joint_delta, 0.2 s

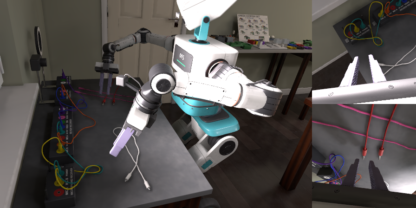R joints 87 66 -94 104 -70 55 139, 489 -211 781, 19 54 -82, -94 34 1, 30. L joints 128 72 -117 86 -74 76 -13, 535 442 922, 39 -18 -91, -42 -91 0, 30. Torso joints 214. Base. Camera 635 981 1370, -32 -82 -47, -95 31 9

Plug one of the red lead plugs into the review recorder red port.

R494499499496501497491500 B500500500
